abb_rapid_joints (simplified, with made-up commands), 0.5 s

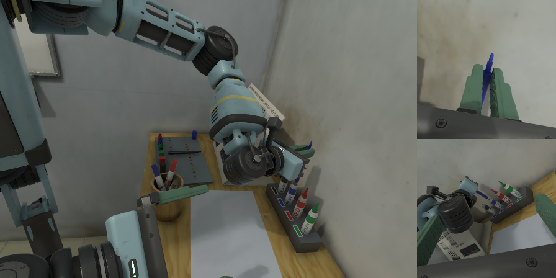R joints 61 -13 -73 58 120 -20 140, 421 332 244, 7 99 -10, 75 -12 -65, 110. L joints 36 76 -61 97 -8 -103 -53, 338 704 225, 9 99 -5, 100 -9 0, 10. Torso joints 489. Base. Camera 563 194 503, -68 55 -49, 58 81 11
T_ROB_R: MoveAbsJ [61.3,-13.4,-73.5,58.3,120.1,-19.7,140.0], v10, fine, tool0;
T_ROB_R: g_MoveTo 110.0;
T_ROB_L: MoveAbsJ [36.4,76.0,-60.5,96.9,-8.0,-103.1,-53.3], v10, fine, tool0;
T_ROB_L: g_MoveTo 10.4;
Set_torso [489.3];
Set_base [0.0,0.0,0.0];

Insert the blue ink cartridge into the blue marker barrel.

T_ROB_R: MoveAbsJ [61.2,-13.5,-73.4,58.3,120.1,-19.8,139.9], v10, fine, tool0;
T_ROB_L: MoveAbsJ [36.0,75.1,-60.7,95.7,-8.4,-102.6,-52.8], v10, fine, tool0;
T_ROB_L: g_MoveTo 0.4;
Set_base [0.1,-0.2,0.0];
